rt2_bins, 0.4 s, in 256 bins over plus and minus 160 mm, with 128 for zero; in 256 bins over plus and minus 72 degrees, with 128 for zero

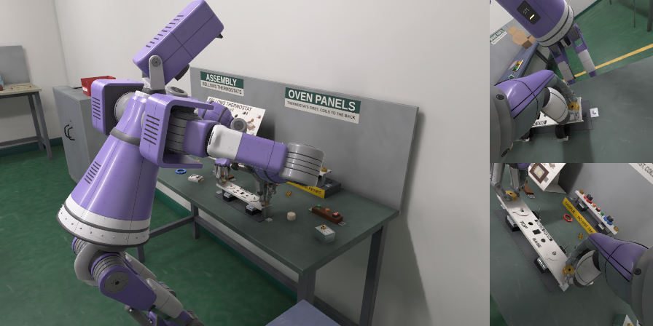R 404 -135 871, -1 0 -100, 91 42 -1, 16, tips 13 31 124, 23 63 125, 6 62 125, -10 43 56. L 405 111 870, 1 -1 -100, 94 33 0, 16, tips 15 -31 124, 24 -63 125, 6 -63 124, -10 -43 56. Base. Camera -408 -996 1493, 60 71 -37, 77 -64 0

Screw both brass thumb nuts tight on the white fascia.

0 129 128 129 129 127 53 250 130 128 128 128 128 128 128 128 128 128 128 128 128 128 127 128 128 54 250 128 129 128 128 127 128 128 128 128 128 128 128 128 128 128
